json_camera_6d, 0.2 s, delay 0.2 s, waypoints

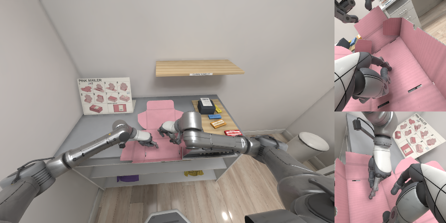R -1 154 625, -2 74 67, -78 -43 45, 23, tips 15 24 122, 17 79 123, 7 47 80, -11 43 71. L -129 233 732, 6 74 67, -98 15 -9, 0, tips 27 -85 102, 30 -114 133, 5 -44 70, -11 -41 63. Base. Head -7 42. Camera 680, 0 -74 -68
{"right": {"position": [-0.001, 0.154, 0.625], "rotation": [-0.620, 0.522, -0.586, -0.785, -0.427, 0.449], "gripper": 0.023, "thumb": [0.015, 0.024, 0.122], "index": [0.017, 0.079, 0.123], "middle": [0.007, 0.047, 0.080], "ring": [-0.011, 0.043, 0.071]}, "left": {"position": [-0.129, 0.233, 0.732], "rotation": [0.167, 0.659, -0.734, -0.984, 0.154, -0.085], "gripper": 0.000, "thumb": [0.027, -0.085, 0.102], "index": [0.030, -0.114, 0.133], "middle": [0.005, -0.044, 0.070], "ring": [-0.011, -0.041, 0.063]}, "base": [0.000, 0.000, 0.000], "head": [-0.120, 0.739]}

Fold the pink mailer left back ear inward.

{"right": {"position": [-0.002, 0.160, 0.645], "rotation": [-0.741, 0.454, -0.495, -0.672, -0.499, 0.548], "gripper": 0.024, "thumb": [0.015, 0.023, 0.122], "index": [0.017, 0.079, 0.123], "middle": [0.007, 0.047, 0.081], "ring": [-0.011, 0.043, 0.072]}, "left": {"position": [-0.160, 0.220, 0.714], "rotation": [0.170, 0.660, -0.732, -0.985, 0.135, -0.106], "gripper": 0.000, "thumb": [0.027, -0.085, 0.102], "index": [0.031, -0.115, 0.133], "middle": [0.005, -0.044, 0.069], "ring": [-0.011, -0.041, 0.063]}, "base": [0.000, -0.001, 0.000], "head": [-0.117, 0.740]}
